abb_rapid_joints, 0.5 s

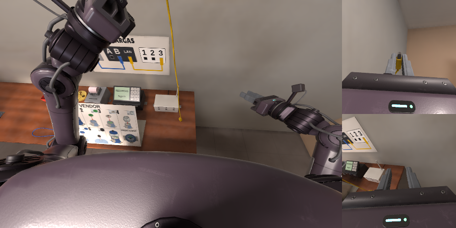R joints -19 26 43 126 -69 -9 61, 466 -321 353, 81 42 -40, 37 -91 -21, 34. L joints 21 31 -1 141 -26 6 78, 393 53 737, 29 -77 57, -94 -35 0, 13. Torso joints 835. Base. Camera 119 2 767, 48 3 -88, 6 -100 0
T_ROB_R: MoveAbsJ [-19.2,26.0,42.5,126.4,-68.9,-8.7,61.5], vmax, fine, tool0;
T_ROB_R: g_MoveTo 34.4;
T_ROB_L: MoveAbsJ [21.4,30.8,-0.6,140.7,-26.2,6.5,78.4], vmax, fine, tool0;
T_ROB_L: g_MoveTo 12.7;
Set_torso [834.7];
Set_base [0.0,0.0,0.0];

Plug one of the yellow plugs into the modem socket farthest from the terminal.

T_ROB_R: MoveAbsJ [-19.1,26.1,42.4,126.4,-68.9,-8.8,61.5], vmax, fine, tool0;
T_ROB_L: MoveAbsJ [4.9,30.8,2.2,141.4,-24.3,17.0,68.6], vmax, fine, tool0;
T_ROB_L: g_MoveTo 0.0;
Set_base [0.0,-0.1,0.0];
